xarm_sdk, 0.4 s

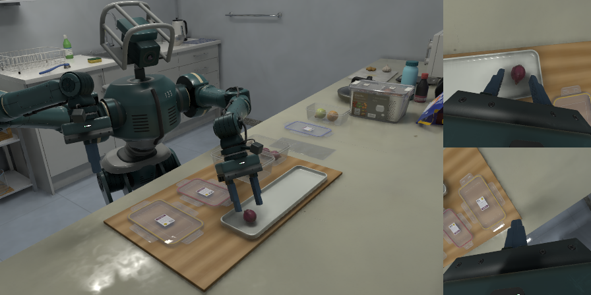R 443 -322 171, 30 -5 -95, -14 -99 0, 0. L 674 -23 58, 49 -8 -87, -13 -99 1, 53. Base. Camera 1276 -529 569, -74 53 -41, 59 81 -4
right.set_servo_cartesian([442.7, -322.5, 171.5, 179.8, -17.8, -8.1])
right.set_gripper_position(0)
left.set_servo_cartesian([674.3, -23.1, 58.2, 179.1, -29.5, -7.2])
left.set_gripper_position(408)
base.move(0.0, 0.0, 0.0)

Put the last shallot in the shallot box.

right.set_servo_cartesian([442.6, -322.4, 171.6, 179.8, -17.8, -8.1])
left.set_servo_cartesian([687.3, -25.9, 35.6, 179.1, -29.6, -7.1])
base.move(-0.2, -0.1, 0.0)
